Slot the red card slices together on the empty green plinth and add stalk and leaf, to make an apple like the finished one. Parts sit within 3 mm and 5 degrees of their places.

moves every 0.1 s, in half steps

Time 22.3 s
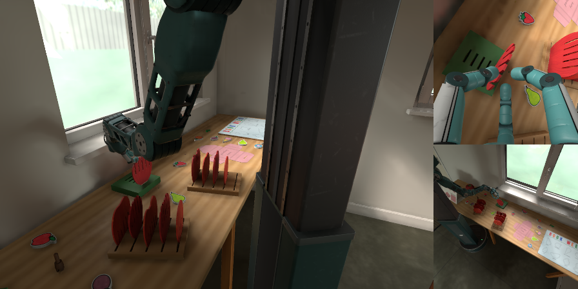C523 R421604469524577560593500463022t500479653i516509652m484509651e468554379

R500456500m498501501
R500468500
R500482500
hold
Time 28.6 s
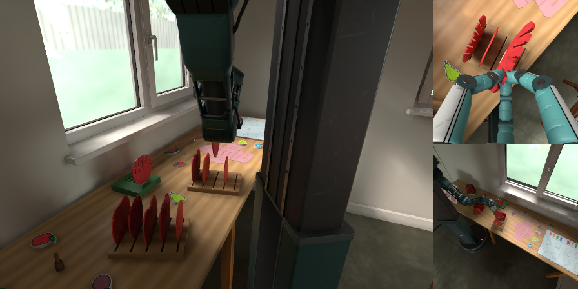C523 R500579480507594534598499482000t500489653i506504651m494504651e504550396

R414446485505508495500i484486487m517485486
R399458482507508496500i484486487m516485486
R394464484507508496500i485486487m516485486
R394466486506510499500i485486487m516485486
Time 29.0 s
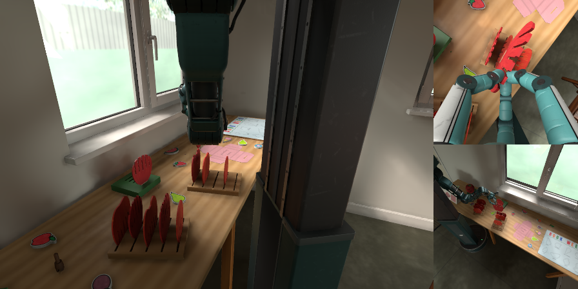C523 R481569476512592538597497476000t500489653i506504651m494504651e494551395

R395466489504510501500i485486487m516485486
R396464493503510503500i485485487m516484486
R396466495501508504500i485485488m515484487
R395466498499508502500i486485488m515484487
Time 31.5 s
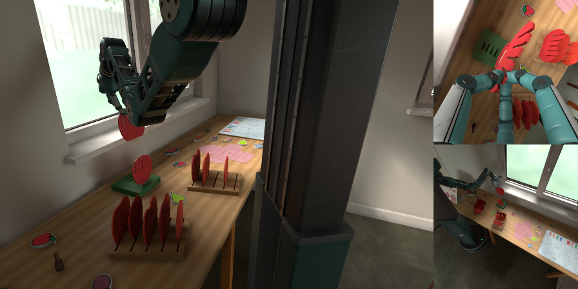C523 R416562472516594530591497460000t500489652i507504651m494504651e456542402

R500538500i490484490m511483489e498540500
R500536500i490484490m511483489e498540500
R500524500i490484490m511483489e497534505
Ri490484490m511483489
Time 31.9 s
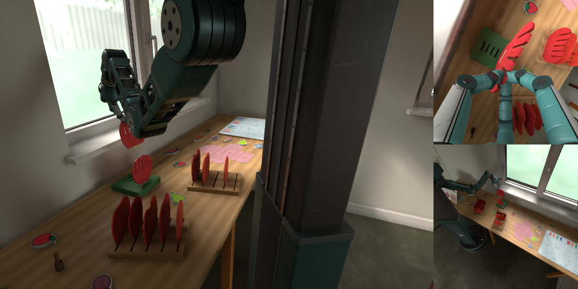C523 R416570472516594530591498460000t500489652i507504651m494504651e456550403

Ri491484490m511483489
Ri491484490m510483489
Ri491483491m510483490
R500502498i491484491m510483490
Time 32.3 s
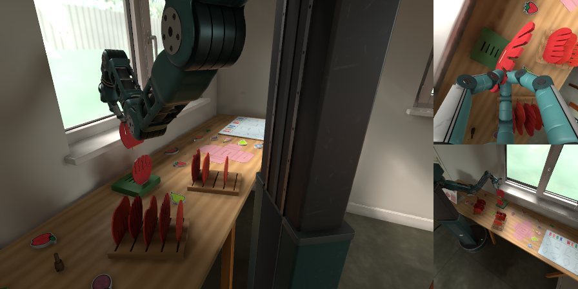C523 R416569472516594530591498460001t500489652i507504650m494504651e456550403

R500510498i491484491m510483490
R500528498504496501500i491483491m510483490
R500550498506494501500i491483491m510483490
R500572498504496501500i491483491m510483490
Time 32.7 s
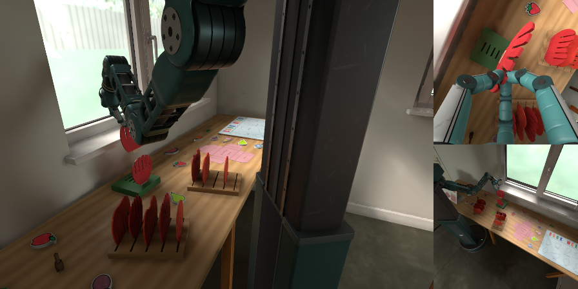C523 R416575472515593533592499462001t500489652i507504651m494504651e457554401

R500586498i491483491m510483490
R500592500i491483491m510483490
R500592500i491483491m510483490
R500592500t500525483i491483490m510483489
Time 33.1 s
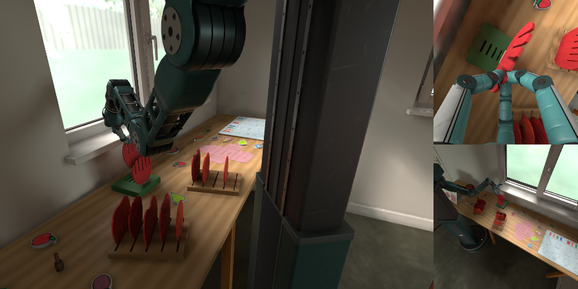C523 R415593472515593533592499462001t500489652i507504651m494504651e461560396

R500582498i491483490m510483489
R500562498i491483491m510483490
R500540500i491484491m510483490
R500520500i491484491m510483490
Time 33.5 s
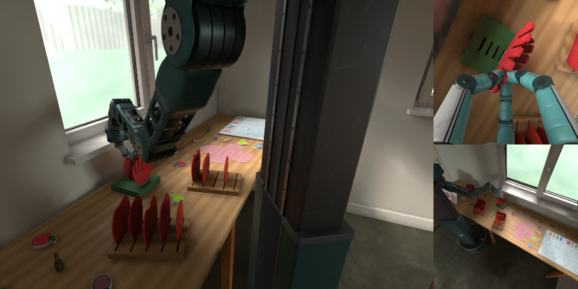C523 R415607472515593533592499462001t500489652i507504651m494504651e462563394

Ri491484491m510483490
Rt500526483i491484491m510483490
Ri491484491m510483490
Ri491484491m510483490
Ri491484491m510483490
R500500500i491484491m510483490
R500502502i491484491m510483490
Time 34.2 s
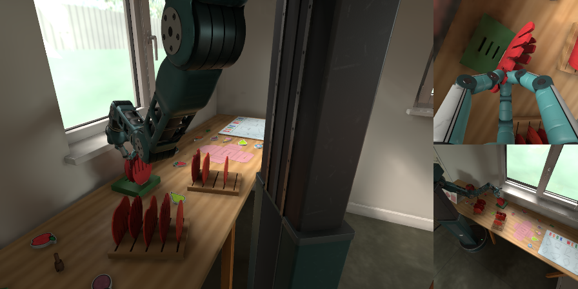C523 R415608472514593533593499462001t500489652i507504651m494504651e463563394

R500506502i491484491m510483490
R500506500i491484491m510483490
R500506500i491484491m510483490
R500508498i491484491m510483490
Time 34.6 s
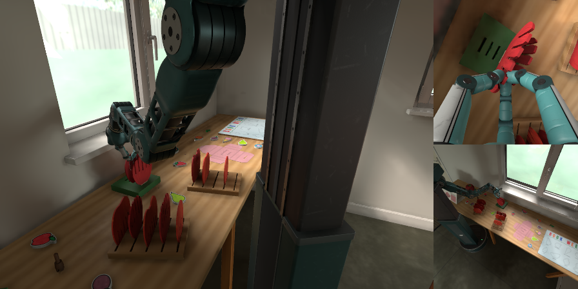C523 R415609472514593533592499462001t500489652i507504651m494504651e463563394

R500508500i491484491m510483490
R500510500i491484491m510483490
R500512502i491484491m510483490
R502514500i491484491m510483490
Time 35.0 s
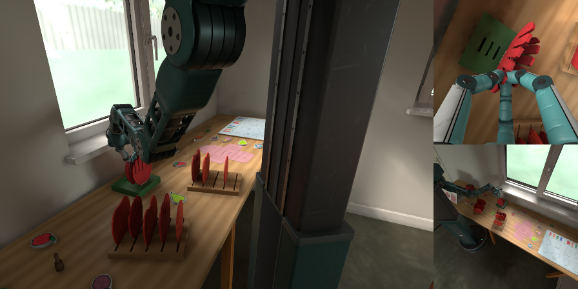C523 R415611472514593533593499462001t500489652i507504651m494504651e463563394

R502514500i491484491m510483490
R500510500i491484491m510483490
R500506502i491484491m510483490
Ri491484491m510483490
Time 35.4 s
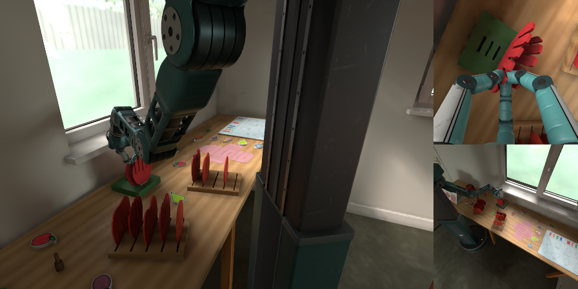C523 R415613472514593533593499462001t500489652i507504651m494504651e463563393

Ri491484491m510483490
Ri491484491m510483490
Rt500522486i492487492m509486492
Rt500510495i497494497m504494497
R500502500t500499500i501500500m499500500
Rt500499500
Rt500499500i501501500m498501500
Rt500499499i502501500m498501500
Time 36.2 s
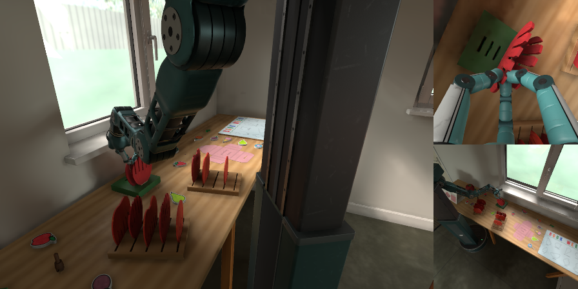C523 R415613472514593533593499462004t500486653i508504651m492504651e463563393

hold
Ri502501500
hold
hold
R498498500
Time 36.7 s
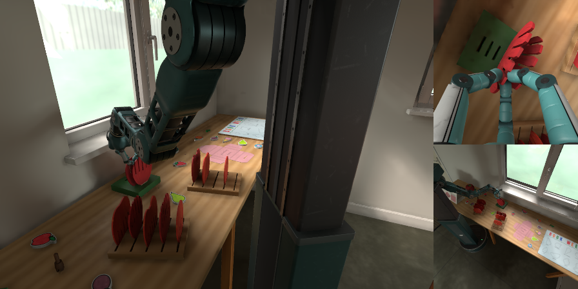C523 R416613472514593533592499462007t500486652i510506651m491505651e463563393

R498488500
R498474500t500498500i501501500m498501500
R498460500t500493500i507504501m493504501
R500454500m492505501
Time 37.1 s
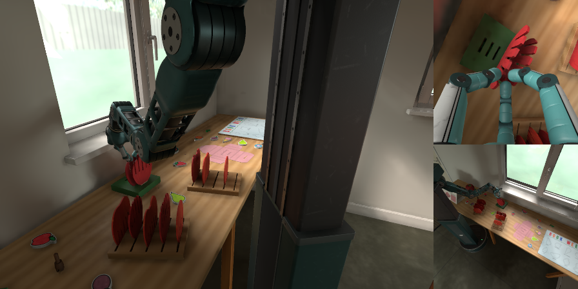C523 R415608472514593533593499462015t500482652i513507651m487507651e462563394

R500450500i507504501
R500446500i504502501
R500452500
R500464500
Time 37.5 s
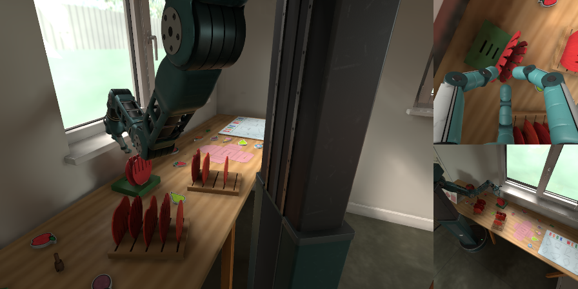C523 R415598472514593533593499462025t500479652i518510652m482510652e461561395

R500480500
Rm499500500
hold
hold
R517496502502498501500
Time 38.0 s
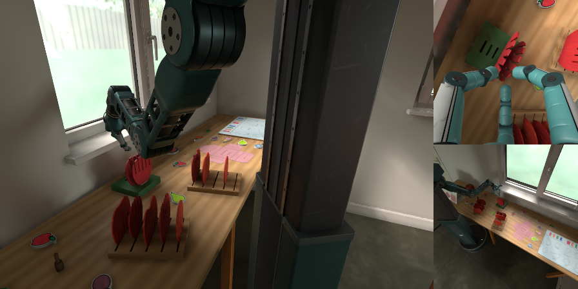C523 R415596472514593533593499462025t500479652i518510652m482511652e461561396

R538490506
R563484508504498501500
R580482508506496501500
R595482511506494501500
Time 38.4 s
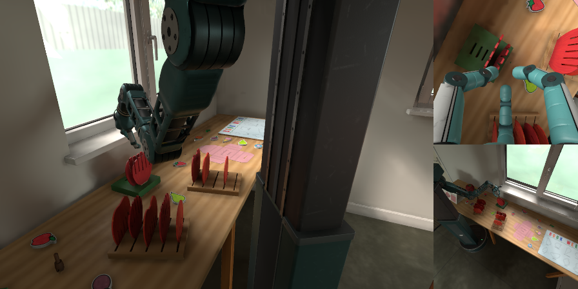C523 R427593474513592537593502464025t500479652i518510652m482511652e468565394

R601484511506492501500
R603492511506492499500
R604502513503492497500
R600512516500490498500
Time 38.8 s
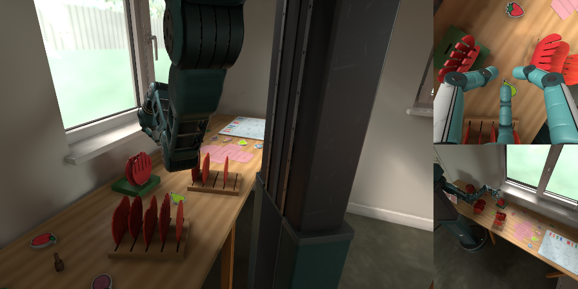C523 R448591477510591541595503470025t500479652i518510652m482511652e479570393

R599522518497490497500
R597534519493490497500
R593544520491490498500
R583546520492490500500
